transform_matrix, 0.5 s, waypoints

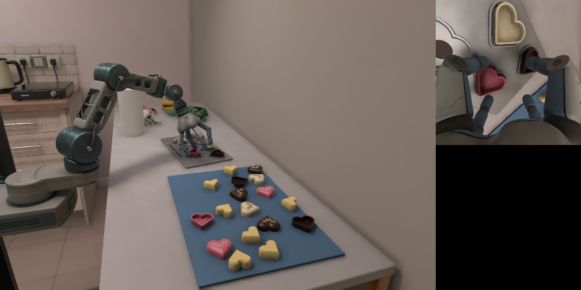R 686 154 55, 37 -23 -90, 15 -94 31, 96, tips 0 -59 158, 56 0 158, 0 56 157, -59 0 158. Base. Camera 394 -1010 517, 29 89 -35, 95 -30 1
matrix: 0.918 0.151 0.367 0.686 0.248 -0.940 -0.234 0.154 0.309 0.306 -0.900 0.055; gripper: 0.096; thumb: 0.000 -0.059 0.158; index: 0.056 0.000 0.158; middle: 0.000 0.056 0.157; ring: -0.059 0.000 0.158
base: 0.000 0.000 0.000

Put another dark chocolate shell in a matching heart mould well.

matrix: 0.919 0.154 0.363 0.683 0.253 -0.936 -0.244 0.130 0.303 0.316 -0.899 0.085; thumb: 0.000 -0.058 0.158; index: 0.058 0.000 0.157; middle: 0.000 0.057 0.157; ring: -0.058 0.000 0.158
base: 0.000 0.000 -0.001
